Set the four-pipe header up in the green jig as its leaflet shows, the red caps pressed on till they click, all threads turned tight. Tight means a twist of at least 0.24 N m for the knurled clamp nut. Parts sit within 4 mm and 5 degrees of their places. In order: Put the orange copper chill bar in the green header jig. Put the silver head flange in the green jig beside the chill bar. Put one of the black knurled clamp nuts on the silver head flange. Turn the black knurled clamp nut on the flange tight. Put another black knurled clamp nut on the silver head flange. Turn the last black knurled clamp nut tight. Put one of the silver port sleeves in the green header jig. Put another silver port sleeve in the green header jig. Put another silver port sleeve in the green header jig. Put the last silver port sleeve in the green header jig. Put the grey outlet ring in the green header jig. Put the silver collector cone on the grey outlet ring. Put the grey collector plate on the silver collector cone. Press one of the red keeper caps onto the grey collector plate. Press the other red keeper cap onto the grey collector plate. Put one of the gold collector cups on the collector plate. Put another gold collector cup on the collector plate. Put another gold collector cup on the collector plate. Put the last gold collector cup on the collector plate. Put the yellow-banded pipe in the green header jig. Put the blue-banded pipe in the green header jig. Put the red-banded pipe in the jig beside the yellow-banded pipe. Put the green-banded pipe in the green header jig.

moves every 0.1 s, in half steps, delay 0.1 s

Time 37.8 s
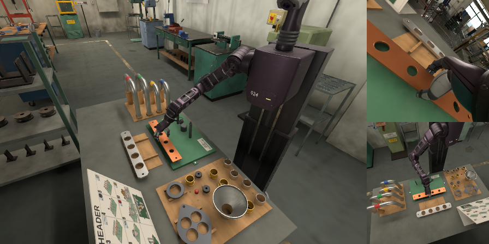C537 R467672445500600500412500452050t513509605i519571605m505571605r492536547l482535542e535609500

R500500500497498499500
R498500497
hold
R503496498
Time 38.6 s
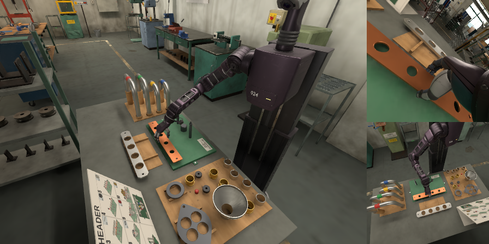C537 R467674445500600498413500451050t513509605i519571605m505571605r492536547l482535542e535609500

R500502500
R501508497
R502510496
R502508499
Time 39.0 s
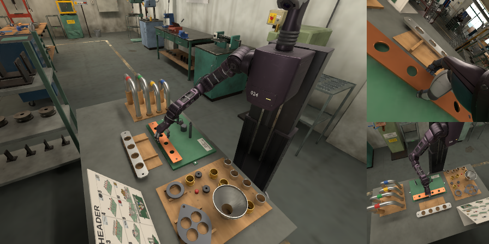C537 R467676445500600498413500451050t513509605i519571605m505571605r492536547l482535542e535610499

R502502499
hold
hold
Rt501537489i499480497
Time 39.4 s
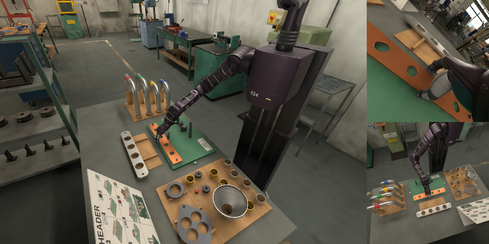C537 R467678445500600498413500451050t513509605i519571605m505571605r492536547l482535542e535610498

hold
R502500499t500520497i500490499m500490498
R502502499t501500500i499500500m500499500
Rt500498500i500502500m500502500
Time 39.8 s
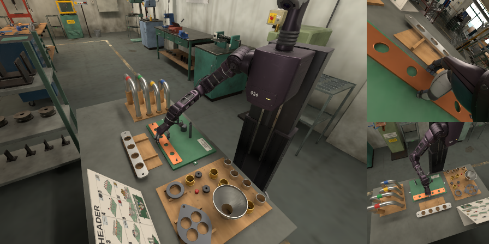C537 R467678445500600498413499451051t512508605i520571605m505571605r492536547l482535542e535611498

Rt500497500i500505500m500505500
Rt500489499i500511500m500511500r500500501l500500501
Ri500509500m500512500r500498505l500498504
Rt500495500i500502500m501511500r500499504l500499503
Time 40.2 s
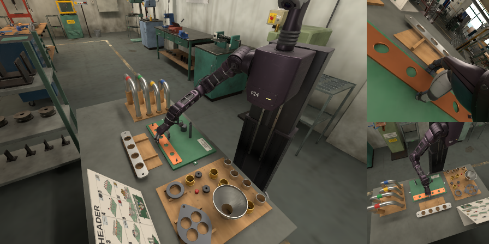C537 R467678445500600498413499451066t512500604i520580606m505578605r492536547l482535543e535611498

Rt500501500i500497500m501504500l501498505
R501486497t500503500m501495500r500500502
R502462499t501514501i500496500m500493500r500499504l501499503
R489444493t500500501i500501500m500496500r500500502
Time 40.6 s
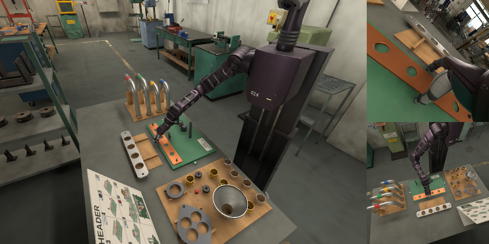C537 R467676445500600498413499451068t512499604i519578606m506582605r492534552l482533548e535609499

R467442481t500497500r500500502l500500501
R438454466r500500502l500500501
R418474453502500499500
R406492446
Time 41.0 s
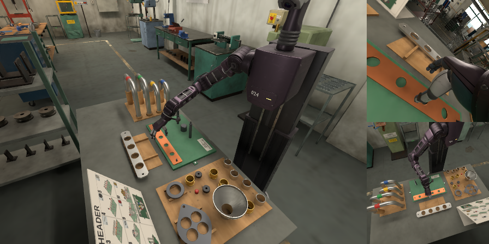C537 R459667441500600498413499451068t512499605i519579606m505580605r492534555l482533550e525607495

R404502445501500502500
R404508445
R404512445501502502500
R409512446
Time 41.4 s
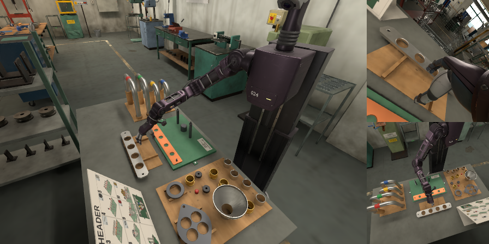C537 R440668431501600499413500451069t512498604i519579606m505580605r492534556l482533550e512609477

R421512453
R443508465
R472502482
R494500494
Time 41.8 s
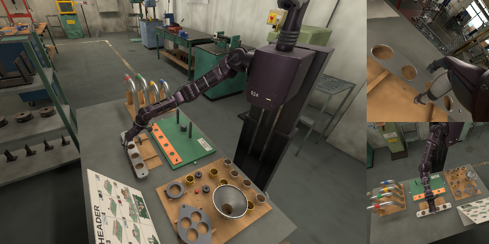C537 R426670423501600499412501452069t512498604i519579606m505580605r492534556l482533550e504607461

hold
hold
R504516500501500502500
R504534500t500505500i500496500m500495500
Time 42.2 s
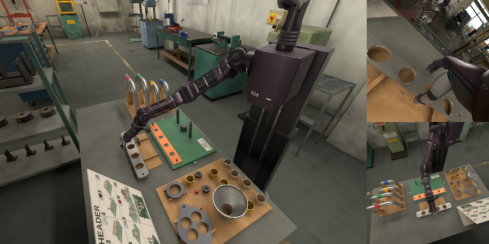C537 R425670423500600500412500452069t512498604i519579606m505580605r492534556l482533550e504607460

R504538500501502502500
R502528499t500505500m500495500
R502514499501500502500t500505500i500496500m500495500
R502506499t500505500m500495500
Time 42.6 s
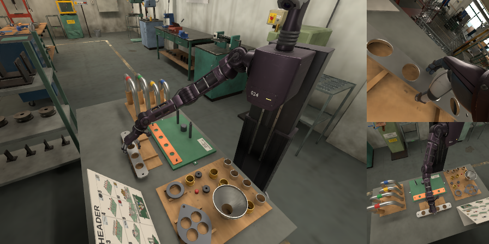C537 R426677423500600500412500452059t513503604i519576606m505574605r492534556l482533550e504608456

Rt500505500i500496500m500495500
Rt500499500i501496500m499500500
Rt500499500
Rt500507500i500498500m500496500
Rt501523497i499491499m500489498r500500498l500501498
Rt502536492i498484498m500483496l500500498
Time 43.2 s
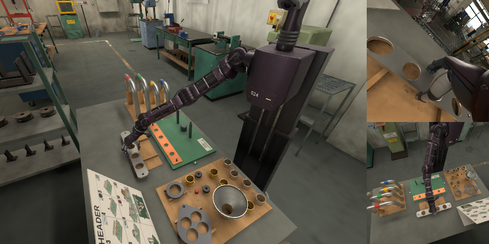C537 R425677423499600500412499452053t513506604i520572606m505572605r492534556l482533550e504608456

Rt503538490i499482497m500481495r500500497
Rt503539489i499480497m500479495l501500498
Rr500500498
Rr500500498l501501498
Rr499500498l500500498
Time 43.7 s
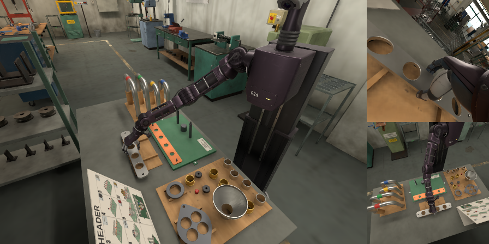C537 R425677423499600500412500452050t513508605i520571605m506571605r492534551l483533546e504608456

R503496498
R503482498r500500498l500500498
R506464501
R524442511
R549428526m499479494r500501498l500501499
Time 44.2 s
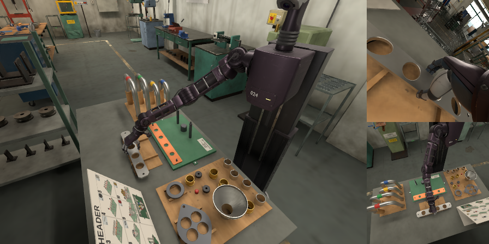C537 R426675423500600501412500452050t512508605i520571605m506571606r492534549l482533544e505609462

R581440541
R596446551
R602462554
R602476554
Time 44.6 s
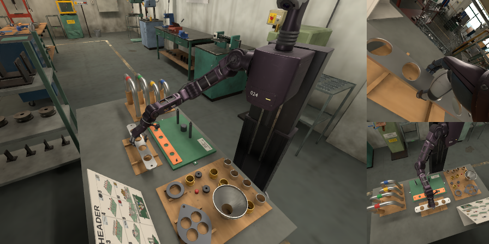C537 R441665431499600501412499452050t512508605i520570605m505571606r492535548l482534543e516608485

R605496554t504539489r499501499l500501499
R602506554
R588520546
R567530535
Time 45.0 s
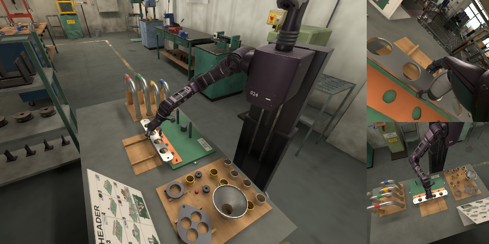C537 R460666441499600500412499452050t513508605i520570605m505570606r491535547l482535542e529606500

R539522520
R516508506
R502496499
hold
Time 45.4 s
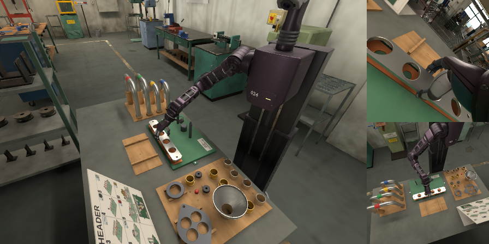C537 R467671445499600500412499452050t513508605i520570605m505570606r491535547l482535542e534607501

hold
hold
R500494500499500498500
R498496501500498496500
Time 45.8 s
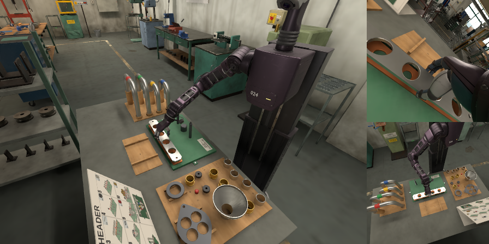C537 R467671445499600500412499452050t513508605i520570605m505570606r491535547l482535542e533607501

R497498499500498496500
R497498499
R501496497
R505494497
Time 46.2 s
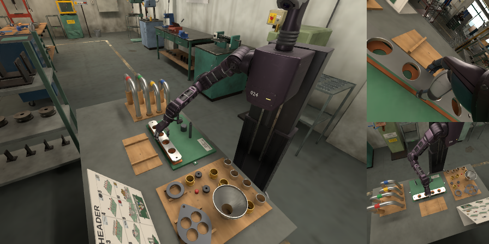C537 R466672445502600500413501451050t513508605i520570605m505570606r491535547l482535542e532606501

R508494497
hold
R504494502
R502496503
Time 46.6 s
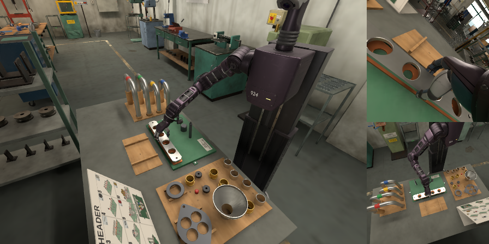C537 R467673445502600500413501451050t513508605i520570605m505570606r491535547l482535542e532607501

R501500502
R501504497
R502504496
R502502496
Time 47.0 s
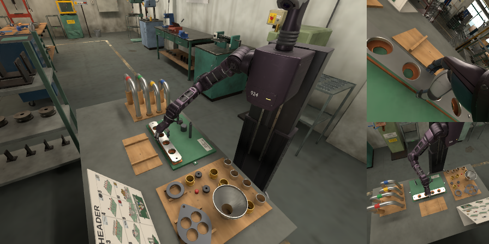C537 R466675445502600500413501451050t513508605i520570605m505570606r491535547l482535542e532607500

R502498499
hold
R502492499
hold
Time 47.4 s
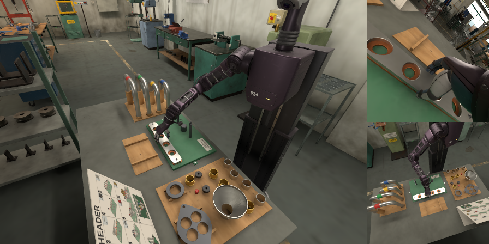C537 R466676445502600500413501451050t513508605i520570605m505570606r491535547l482535542e532608500

hold
R503500498t501521497i499490499m499489498
R503502498t499500500i500499500m500499500
Rt500498500i500502500m500502500
R503500501t501496500i500504500m500504500
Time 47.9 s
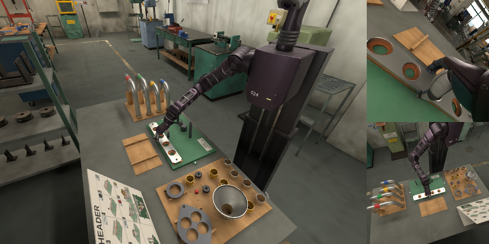C537 R466676445501600500413501451054t513506605i520572605m505572606r491535547l482535542e533608499

Rt501489499i500510500m500510500r500500501l500499501
Rt500491499i500511500m500511500r500499505l500498504
Rt499496500i500504500m500504500r500499504l500499503
R502496499t499502500i500498500m500498499l501499505
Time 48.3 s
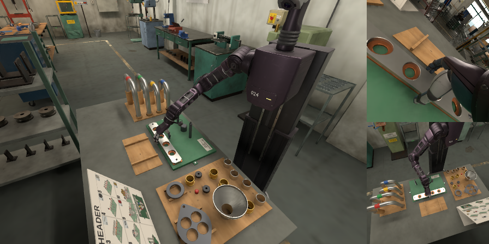C537 R467676445501600500413501451073t513497604i520582605m505582606r491534550l481534545e532608499

R502474499r500498503
R504450495500498500500t500507500i500496500m500496500r500499505l501499504
R513434480500488500500i500490500m500495500
R527434460500474500500t500506500i500496500m500495500r500501502
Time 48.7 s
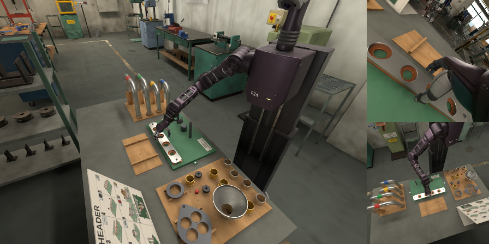C537 R467669444501600500414501449060t513503604i520575606m505576605r491533555l482533550e531604502

R544448434500464500500t500505500i500496500m500495500
R556468420500462500500t500505500i500497500m500495500
R564486410500460500500t500509500i499495500l500500499
R565498409500460500500t500502500i500498500l500501500
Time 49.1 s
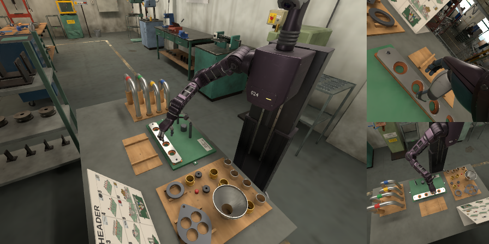C537 R477661430501600500429501430048t513509604i520570606m505570605r491534555l482533550e528602502

R564506407499460498500t500512499i500495499m500494499r500500499l500500499
R563510408497460499500t500498500i500501500m501500500r500500501l500500501
R564510407498460501500m500501500
R565508409500460500500r500500501
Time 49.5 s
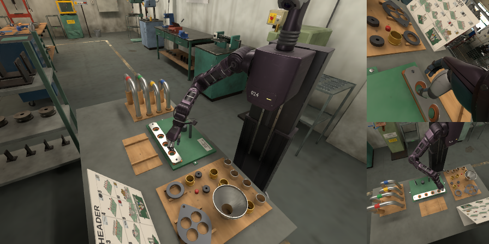C537 R489663413500600500450500413044t513512604i520569605m505568605r492534556l482533550e525608494

R565506409500460500500
R565506409499460498500
R564506407497458499500t500499500
R564506407497458499500
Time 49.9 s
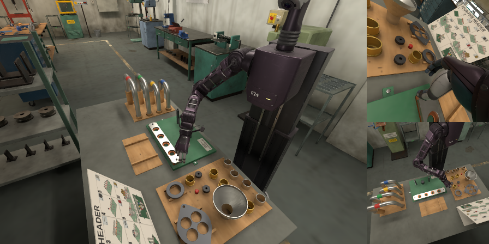C537 R502664395500600500475500403047t513510604i520569606m505569605r492534556l482533551e522615482

R564508407500460500500
R565510409500460500500
R565512409500460500500
R564512410498460501500
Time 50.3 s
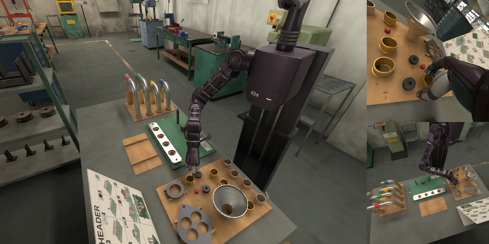C537 R514667378500600500503500400048t513509604i520569606m505569605r492534556l482533551e520620466

R559512418500464500500
R549512431500470500500
R530508457500482500500
R513504483
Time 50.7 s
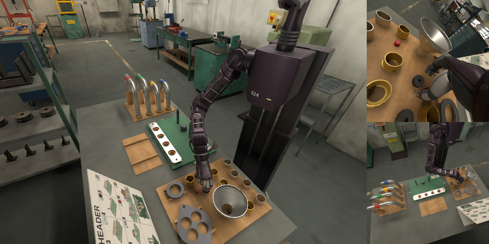C537 R524669364500600500523501403048t513509604i520569606m505569605r492534556l482533551e520623452

hold
hold
hold
R502522499
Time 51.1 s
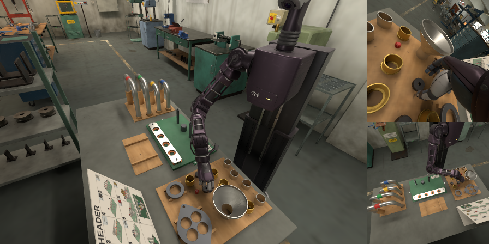C537 R524669364500600500523500403048t513509604i520569606m505569605r492534556l482533551e520623452

R502542499499500498500t500505500i500496500m500495500
R501546502
R501534502t500505500i500495500
R502520499t500504500i500495500m500495500
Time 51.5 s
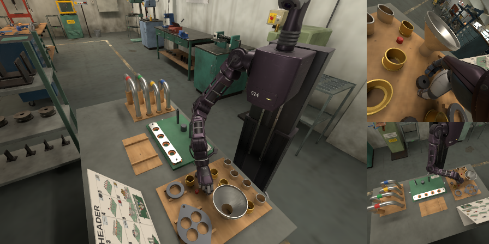C537 R524677364501600500523500403039t513514604i520566606m505565605r492534556l482533551e522624452

R503510498t500504500i500494500
R502504499t500504500i500494500m500495500
Rt500504500i500494500m500496500
Rt500504500i500494500m500496500
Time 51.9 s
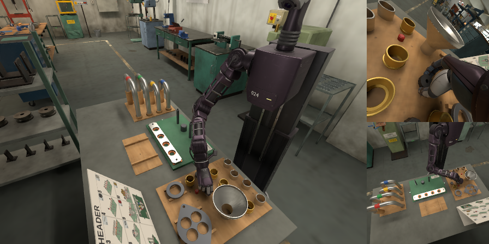C537 R524678364501600500523500403030t513517605i520559606m505560605r492534556l482533551e522624451

Rt500499500i500499500m500495500
Rt500504499i500497499m500499500r500500499l500500499
Rt500510498i499495498m500497499r500500498l501500498
Rt501517496i499492498m500496498r500500497
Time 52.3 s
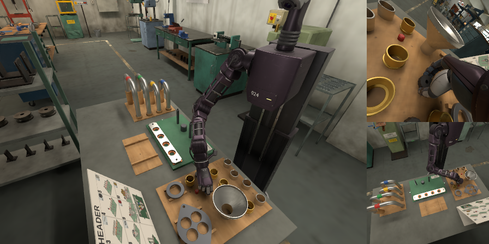C537 R524678364501600500523500403028t513517604i520557605m505558605r492534555l482533550e522624451

Rm500494497l501500498
Rt501516496i499492498r500500498l501500498
R502496499i499491498m500493498r500500498
R502482499r500500498l500500498
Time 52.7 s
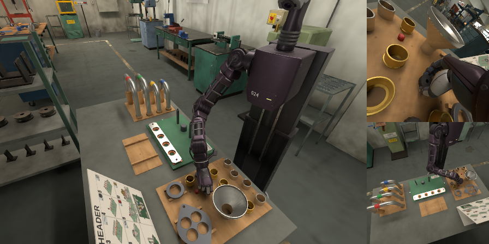C537 R524678364501600500523500403026t513519604i520557605m505558605r492534552l483533547e522624451

R499464503498502501500r500500498l500500498
R486450519499512503500e498496530
R469446541500526500500r500500498l500500498
R454450562502536499500
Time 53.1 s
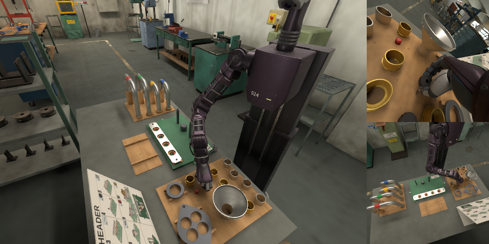C537 R521669368500600499516499401026t513519604i520557606m505558605r492533550l482533545e522623457

R444462573502540499500
R438474577500542500500r500501498l500501499
R435484577501540502500
R433494578501540502500
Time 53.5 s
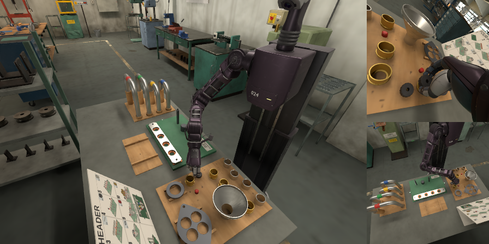C537 R509664382500600499488499401026t513519604i520557606m505558605r492534548l482534544e522620471

R431502579501540502500
R431512579500542500500
R434516575500540500500
R440522569500538500500
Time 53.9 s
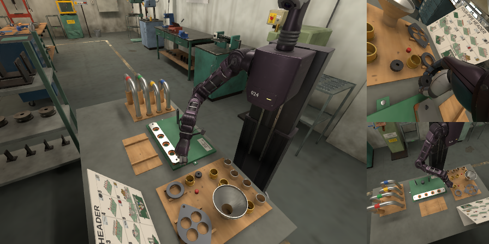C537 R495665398500600499462499408026t513519604i520557606m505558605r492534548l482534544e524615483

R449524558501532502500
R469518536501520502500
R488506515
hold
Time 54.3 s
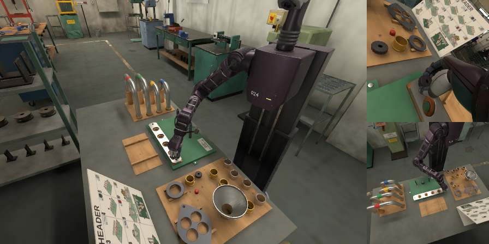C537 R488669406500600499448499414026t513519604i520557606m505558605r492534548l482534544e526614487

hold
hold
R502504496
R503506493
R503510493
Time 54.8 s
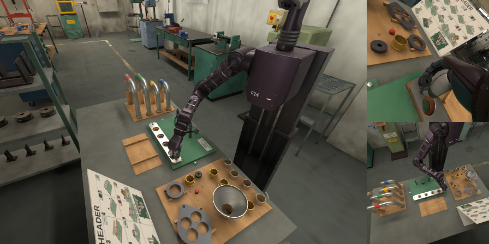C537 R488669406500600499448499414026t513519604i520557606m505558605r492534548l482534544e526615487

R502510496500508500500
R501508497502538499500t502515497r500501499l500501499
R501504497502574499500
R502500499500598500500
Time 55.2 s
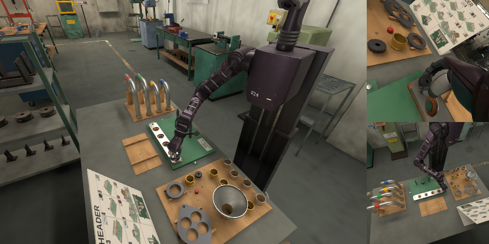C537 R488671405500600500436500423026t512519604i520557605m505558605r492535547l482535543e533621483

R502498499501606502500
R502500499501608502500
R503500498500600500500t502511498i499494499m500494498r500501500
R503498498500568500500t501504499i500498499m500498499
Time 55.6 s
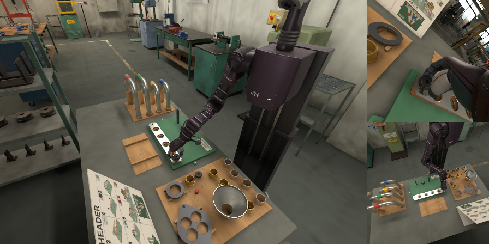C537 R488671405500600499402500481026t512519604i520557606m505558605r492535547l482535543e551632464

Rt500499500i500501500m500501500r500499500
Rt500496500i500503500m500502500r500499500
Rt501495500i500504500m500504500
hold
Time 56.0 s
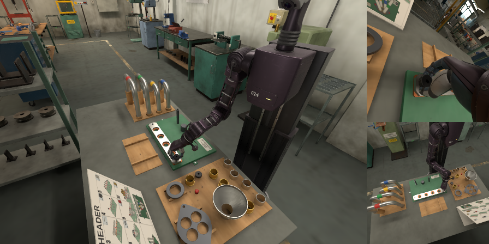C537 R488671405500600499400500502031t512517604i520560606m505561606r492535547l482535543e554634459

R502500499t500498500
R502500499i500502500r500499503l500499501
Rt500501500m500499500l501498505
Rr500499506l500499503
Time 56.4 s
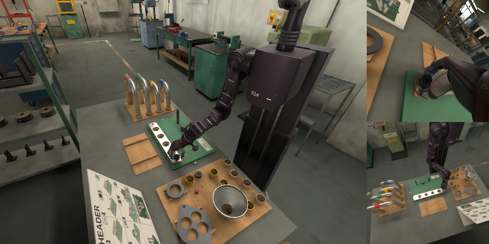C537 R489671405500600499400500502037t512514604i520563606m505564605r492534549l482534544e554634459

Rl500499502
Rl500500501
Rr500500503
Rr500500502l500500501
Rl500500501
Rl500500501
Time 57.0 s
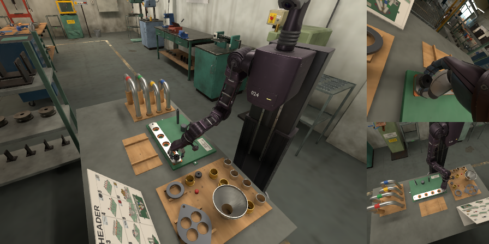C537 R489671405500600499400500502036t512515604i520563606m505563605r492533555l482533548e554634459

R499500498l501500503
hold
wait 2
R492500524502498499500
R486500537502496499500
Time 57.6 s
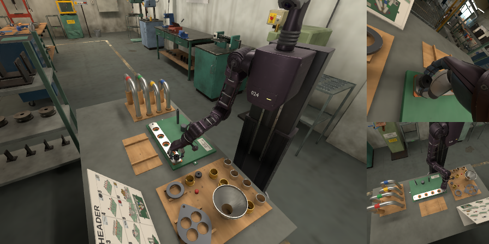C537 R488671406500600499400500502036t512515604i520563606m505563605r492533555l482533550e553633460

R487498494503494501500
R498498437501494502500
R517498430500494500500
R531500466500494500500t505504500
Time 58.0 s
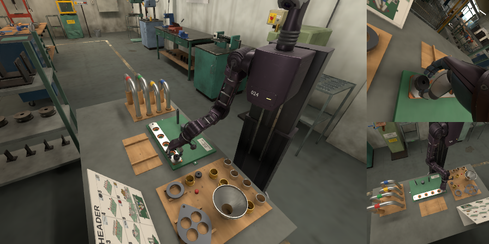C537 R487671403500600500400500498039t509512604i520563606m505563605r492533555l482533550e551634456

R526502538500494500500
R507500583500494500500t501501500
R483500574500494500500
R470500528500494500500i499497499
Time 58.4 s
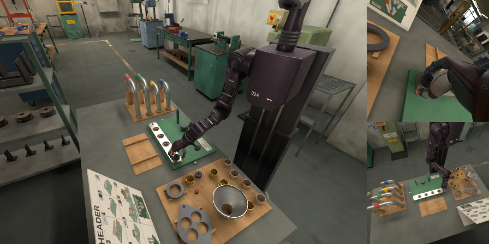C537 R489671410500600500400500494038t513515604i521566606m505564606r492533555l482533550e554632466

R479500459500494500500
R498500414500494500500
R522500427500494500500e494508454
R534498471500494500500
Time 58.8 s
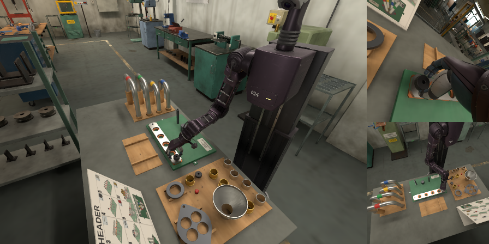C537 R487671402500600500401500490038t510513604i520563605m505563606r492533555l482533550e551633459

R522500543500494500500
R500500583500494500500
R477500572500494500500
R468500525500494500500
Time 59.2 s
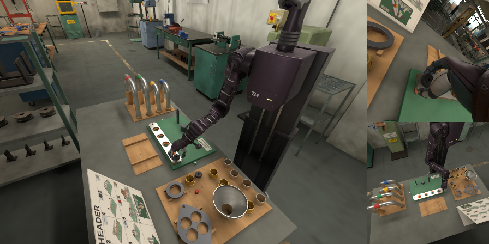C537 R489671410500600500401500486038t513515604i521566605m505564606r492533555l482533550e552631470

R482500457500494500500i499498500
R505500414502494499500
R529500430500494500500
R534498476501494502500
